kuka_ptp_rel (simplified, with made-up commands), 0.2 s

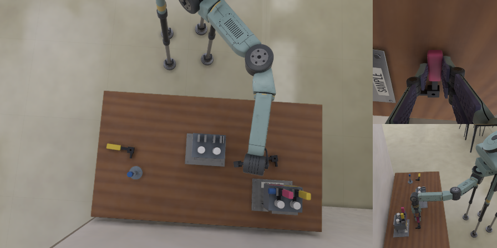R joints -35 98 102 53 94 91 74, 892 185 25, 0 31 -95, -100 2 0, 22. Torso joints 618. Base. Camera 825 -119 1146, -12 2 -99, 13 99 0

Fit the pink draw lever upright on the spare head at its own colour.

PTP_REL {A1 -0.14, A2 1.49, A3 -0.68, A4 0.19, A5 -0.75, A6 1.35, A7 0.32}
GRIP(0.0)
